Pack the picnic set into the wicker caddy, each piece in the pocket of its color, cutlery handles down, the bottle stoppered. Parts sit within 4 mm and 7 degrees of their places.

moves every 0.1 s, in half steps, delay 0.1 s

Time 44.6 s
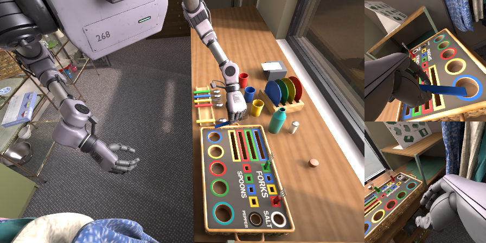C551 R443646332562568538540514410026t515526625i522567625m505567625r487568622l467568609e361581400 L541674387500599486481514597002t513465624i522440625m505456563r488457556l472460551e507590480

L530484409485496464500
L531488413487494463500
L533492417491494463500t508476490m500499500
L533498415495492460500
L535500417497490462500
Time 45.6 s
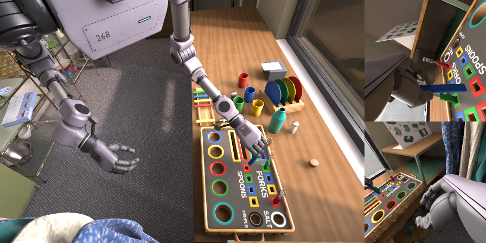C551 R442646332562569538540514409026t515526625i522567625m505567625r487568622l467568609e361581400 L561670343564575482487533594002t515465624i522440625m505455563r488457556l472460551e490614441

L533496433509490464500
L531498441510490468500
L527504464509492477500
L522510483508492485500
L511510494
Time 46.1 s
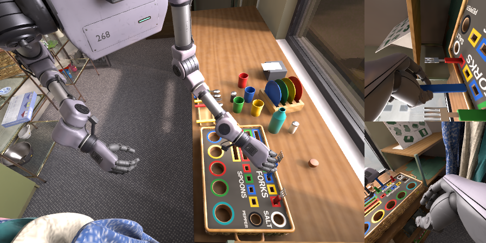C551 R443646332562568538540514410026t515526625i522567625m505567625r487568622l467568609e361581400 L570670329583555494488529595002t515465624i522440625m505455563r488457556l472460551e492617421

L504504497
hold
hold
L504508499502502502500
L504516499505502505500
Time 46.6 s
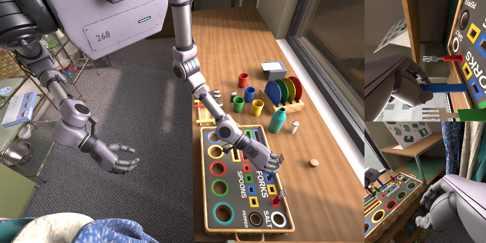C551 R442646332562568538540514410026t515526625i522567625m505567625r487568622l467568609e361581400 L571671329584554496487527595002t515465624i522440625m505455563r488457556l472460551e494617419

L504520499
L500522498
L500520500
L500518500
L500510500
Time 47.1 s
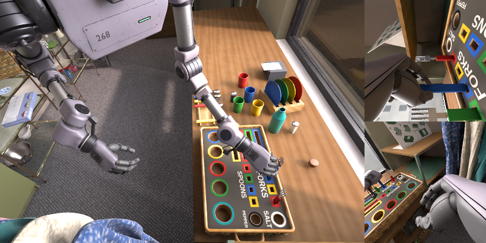C551 R442646332562568538540514410026t515526625i522567625m505567625r487568622l467568609e361581400 L572676329583555496487525596002t515465624i522440625m505455563r488457556l472460551e496617417

hold
hold
L500520500
L500538500
L500546500
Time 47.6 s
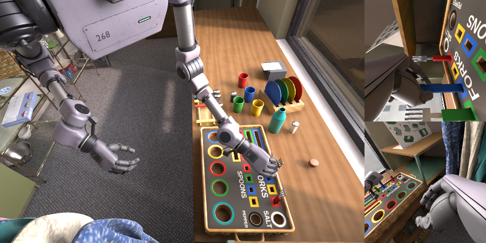C551 R442646332562568538540514410026t515526625i522567625m505567625r487568622l467568609e361581400 L572679329583555496487526596002t515465624i522440625m505455563r488457556l472460551e497617417

L500544500t505476490
L500536500
L500526500
L500514502
Lt504482493i498519492
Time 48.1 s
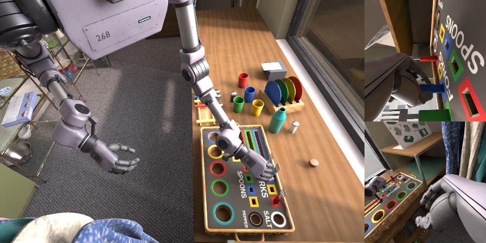C551 R442646332562568538540514410026t515526625i522567625m505567625r487568622l467568609e361581400 L572689329583555496487526596002t515465624i522440625m505455563r488457556l472460551e502616411

L500500500502500500500t501494498i499507498
Lt500501500i500499500
hold
Li500499500
Lt501500500
Lt500502500i500498500
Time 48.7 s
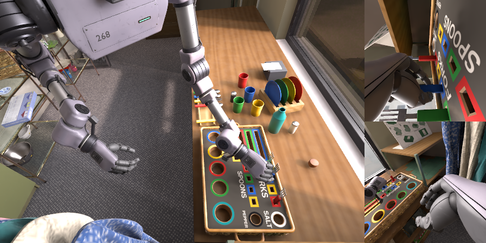C551 R442646332562568538540514410026t515526625i522567625m505567625r487568622l467568609e361581400 L572689329583555497487525596006t515467624i522438626m505455563r488457556l472460551e502616411

Lt500506500i500495500m500501503r500501503l500501502
Lt500506500m500502507r500503506l500502505
Lt500504500i500498500m500502507r500503507l500502506
Lt500501500m500500506r500501506l500501505
Li500501500m500500505r500500504l500500503
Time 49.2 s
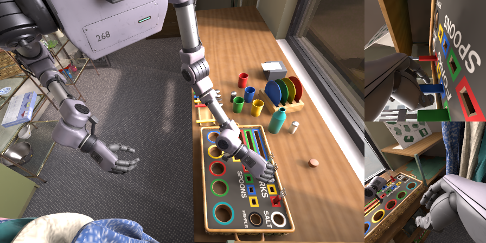C551 R442646332562568538540514410026t515526625i522567625m505567625r487568622l467568609e361581400 L572689329583555497487525596013t515473624i522434626m505457571r489460563l473462557e502616411

L498498500r500500503l500500502
L486490500m500500502
L474482501l500500501
L466472503
L468464504500500502500t500499500i500502500
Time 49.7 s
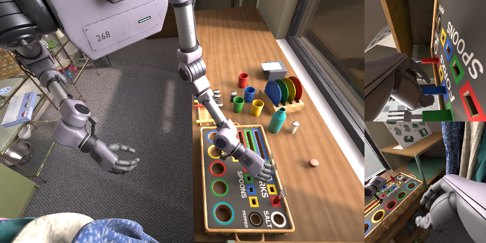C551 R442646332562568538540514410026t515526625i522567625m505567625r487568622l467568609e361581400 L568686329583556497487525596013t515473624i522434626m505457574r489460566l473462559e499617413

L472468518497502508500t501496499i500504499
L475480538496506519500t501489498i499511497m500500498r500500498l500500498
L482498561498508529500t500499500i500501500m500500501r500500501l500501500
L490510574499508534500i500496501m500500501r500500501l500500501
L491512584497508537500m500500501r500500501
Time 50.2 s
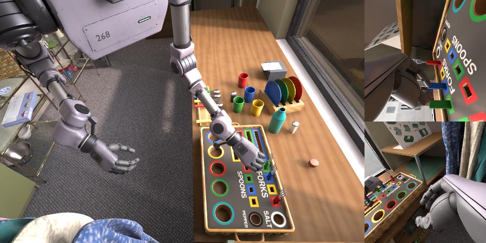C551 R442646332562568538540514410026t515526625i522567625m505567625r487568622l467568609e360581400 L561682340571570492487524596006t515469624i522438625m505457574r489460566l473463559e490616430

L487508586497508539500
L482504591499508540500
L476500590501508540500
L472498594503506540500
L470498595505504540500
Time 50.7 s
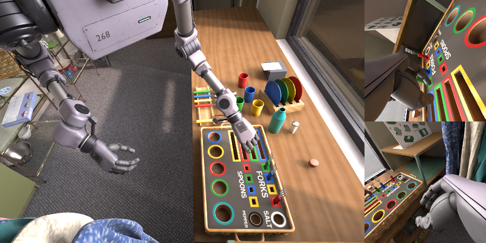C551 R442646332562568538540514410026t515526625i522567625m505567625r487568622l467568609e360581400 L555684361545589488487520597009t515471624i522436625m505457574r489460566l473462560e495611450

L467498599507504539500
L465498600509504539500
L467500601509504539500
L470502605509504539500
L470506609507504537500
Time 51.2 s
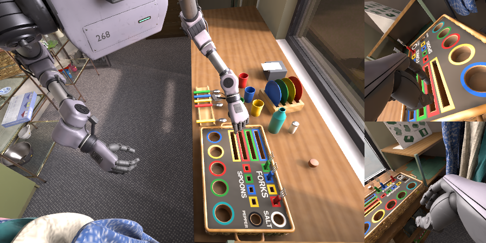C551 R442646332562568538540514410026t515526625i522567625m505567625r487568622l467568609e360581400 L544684390507600494485507599009t515471624i522436625m505457574r489460566l473462560e505595474

L472510609507502537500
L476514610506500533500
L480518610506498531500
L477522614506496529500
L477524612506494527500
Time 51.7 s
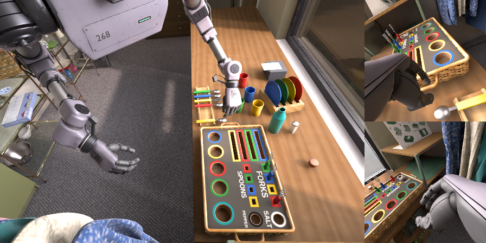C551 R443646332562568538540514410026t515526625i522567625m505567625r487568622l467568609e360581400 L537687419476597499484497599009t515471624i522436625m505457574r489460566l473462560e508585484

L474522610503492526500
L471522613503492526500
L468520609501492524500
L464520608501492524500
L461522602499490522500
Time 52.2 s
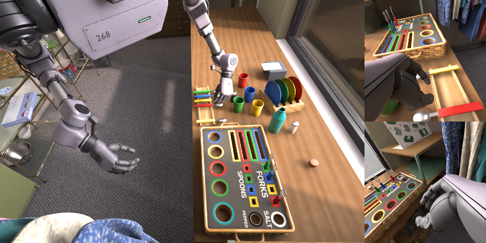C551 R442646332562568538540514410026t515526625i522567625m505567625r487568622l467568609e361581400 L529692445457590498479492597009t515471624i522436625m505457574r489460566l473462560e506583486

L460526592499490520500
L468528563500494514500
L484526530501498506500
L495518509
hold
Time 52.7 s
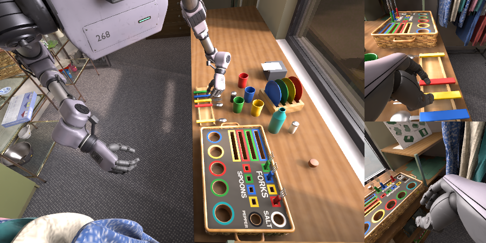C551 R442646332562568538540514410026t515526625i522567625m505567625r487568622l467568609e361581400 L521698462447584494474490596009t515471624i522436625m505457574r489460566l473462560e505590480

hold
hold
L500514502
L498528502500498502500
L498532498
L500528500500500500500
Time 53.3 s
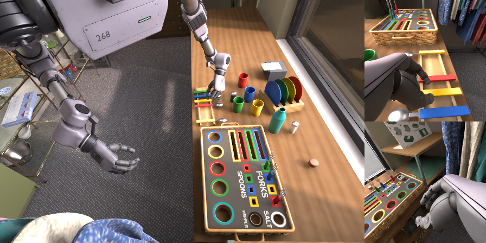C551 R442646332562568538540514410026t515526625i522567625m505567625r487568622l467568609e361581400 L521702462446584494474490596009t515471624i522436625m505457574r489460566l473462560e506595475

L502524502
L502522500
L500512498
L500504500
hold
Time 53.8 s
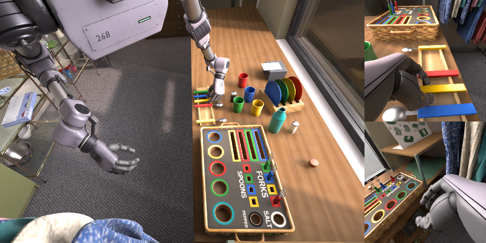C551 R443646332562568538540514410026t515526625i522567625m505567625r487568622l467568609e361581400 L521707462446584494474490596009t515471624i522436625m505457574r489460566l473462560e509599468

hold
Lt500499500i500501500
Lt500495500i499505500
hold
Li499505500
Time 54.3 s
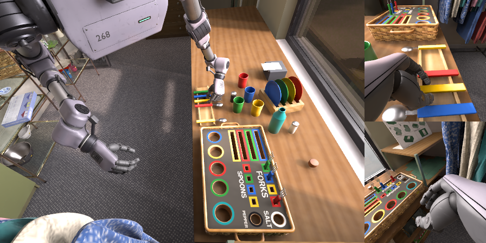C551 R442646332562568538540514410026t515526625i522567625m505567625r487568622l467568609e361581400 L521707462446584494474490596006t515468624i522438626m505457574r489460566l473462560e509599468

Lt501497499i500504498
Lt502487496i499513495m500500497r500500498l500500498
Lt502478492i498521491r500500497
Lt503476490i498523489m500500497r500500497l500500497
Li498523489m500500497r500500497
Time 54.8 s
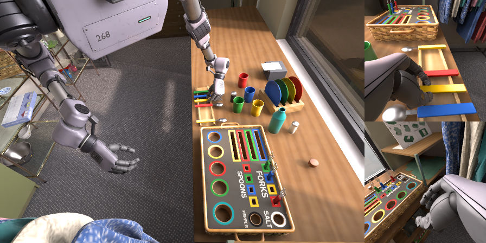C551 R442646332562568538540514410026t515526625i522567625m505567625r487568622l467568609e361581400 L521707462446584494474490596002t514466624i522441625m505457572r489460564l473462558e509599468

L500494500t506477491m500500497r500500497l500500498
L500486500i498523489m500500497r500500497l500500498
L498478502m500500497r500500497l500500498
L500470500
L507456493500500498500t507477491m500500497r500499497l500499498
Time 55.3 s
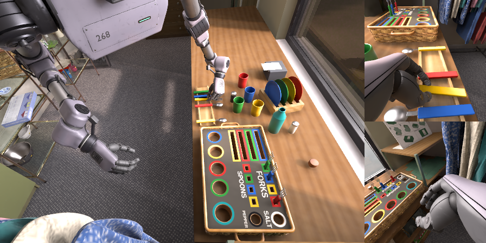C551 R442646332562568538540514410026t515526625i522567625m505567625r487568622l467568609e361581400 L521704462446584495474490596001t512465623i521441625m505456567r489460559l473462555e506595475

L515442480497502494500
L526440452497504490500
L534446423496506486500m500499498r500499499l500499498
L537452402496506482500
L533460397496506482500
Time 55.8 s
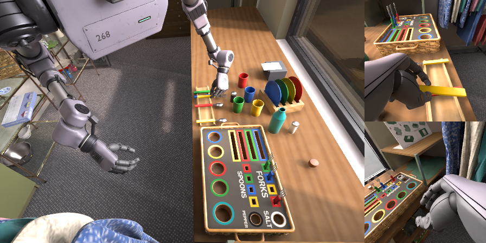C551 R442646332562568538540514410026t515526625i522567625m505567625r487568622l467568609e361581400 L527690450453588495477493597002t512465623i521441625m505456564r488458556l472461552e507580487

L526468396494506483500
L522470392493506481500t508477491r500499499l500499499
L520470392493506481500
L517470389493506479500
L514472391491504477500
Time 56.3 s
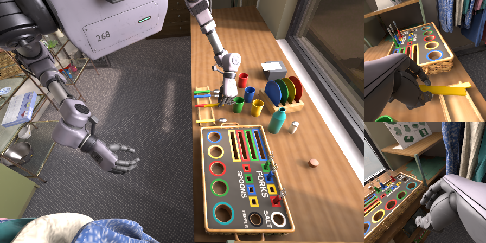C551 R442646332562568538540514410026t515526625i522567625m505567625r487568622l467568609e361581400 L534682423468595494482500598002t513466623i521441625m505455563r488457555l472460551e509580487

L511472390491502475500
L512474391491500475500
L514476391490500473500
L513478389488500471500
L516482391488498469500
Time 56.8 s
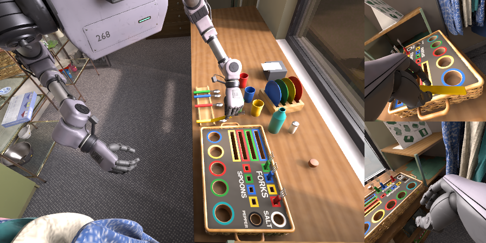C551 R443646332562568538540514410026t515526625i522567625m505567625r487568622l467568609e361581400 L539675394491599487485512598002t514466624i521441625m505455563r488457555l472460550e506590480

L522486394488496469500
L526488392488494467500
L530488393489494465500
L533490397489494465500
L537494396491494465500
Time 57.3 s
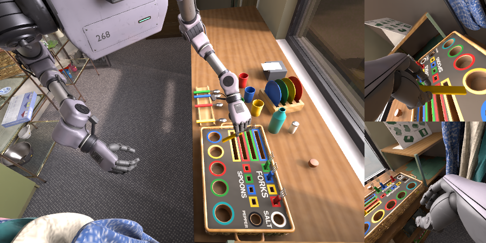C551 R442646332562569538540514409026t515526625i522567625m505567625r487568622l467568609e361581400 L545672368518596478486525596002t514466624i521441625m505455563r488457555l472460550e500602466

L537496396493492465500
L539496398495492462500
L538498404499492462500t508476490
L536500410503490461500
L535498415505490461500
